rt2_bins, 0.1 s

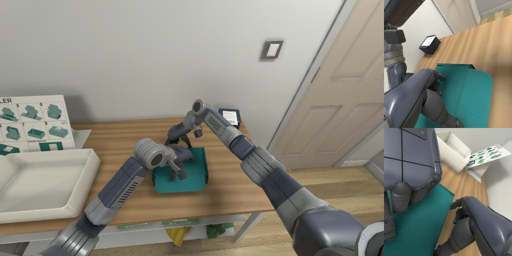R 598 12 66, -3 0 -100, 3 100 0, 70, tips 15 -12 123, 16 102 124, 6 43 74, -10 40 66, -22 40 59. L 467 -8 86, 0 0 -100, -69 73 0, 72, tips 15 12 123, 15 -106 124, 6 -44 74, -10 -40 66, -21 -39 60. Base. Camera 116 -8 653, 72 -7 -69, -10 -99 0

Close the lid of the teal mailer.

0 128 128 128 128 128 128 75 128 128 128 128 126 129 128 128 128 128 128 128 128 128 128 128 127 127 131 129 128 64 128 128 128 128 128 128 128 128 128 128 128 128 128 128 128 128 128 128
